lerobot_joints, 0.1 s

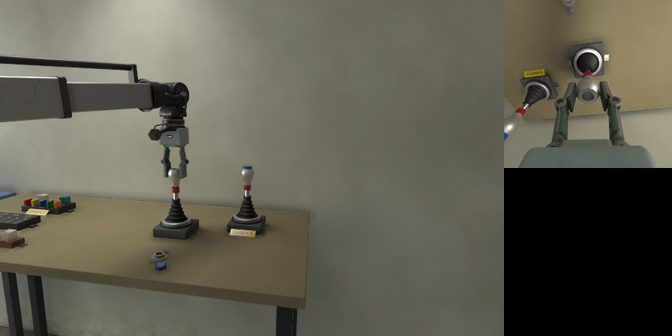R joints 11 94 196 196 0 -94 165, 885 -160 189, 0 0 -100, -7 100 0, 39. Torso joints 656. Camera 108 -690 368, 92 34 -18, 35 -94 1
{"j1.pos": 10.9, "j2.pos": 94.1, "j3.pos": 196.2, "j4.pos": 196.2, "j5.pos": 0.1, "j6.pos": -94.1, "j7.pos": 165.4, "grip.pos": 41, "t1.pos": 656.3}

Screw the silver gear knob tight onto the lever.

{"j1.pos": 11.0, "j2.pos": 94.0, "j3.pos": 195.7, "j4.pos": 195.7, "j5.pos": 0.1, "j6.pos": -94.0, "j7.pos": 166.2, "grip.pos": 31, "t1.pos": 656.3}
